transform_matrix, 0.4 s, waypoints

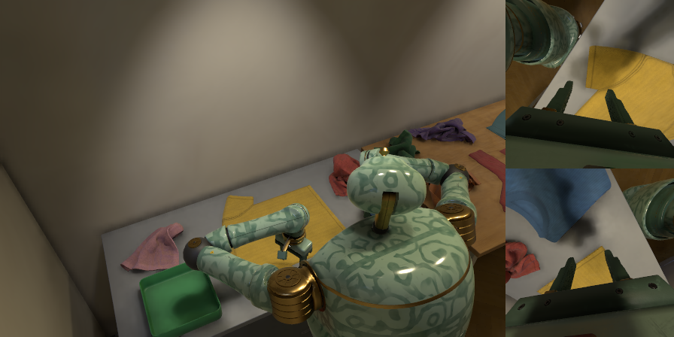R 404 -215 137, -1 0 -100, -91 41 1, 54. L 333 109 99, 1 0 -100, 90 43 1, 61. Base. Camera -352 480 1152, 72 -27 -64, -39 -92 -6
right matrix: -0.415 -0.910 -0.008 0.404 -0.910 0.415 -0.002 -0.215 0.005 0.006 -1.000 0.137; gripper: 0.054
left matrix: -0.434 0.901 0.006 0.333 0.901 0.434 0.000 0.109 -0.002 0.005 -1.000 0.099; gripper: 0.061
base: 0.000 0.000 0.000

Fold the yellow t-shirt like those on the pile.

right matrix: -0.160 -0.987 -0.006 0.406 -0.987 0.160 -0.003 -0.178 0.004 0.006 -1.000 0.087; gripper: 0.043
left matrix: -0.181 0.983 0.005 0.330 0.983 0.181 0.005 0.138 0.004 0.005 -1.000 0.069; gripper: 0.052
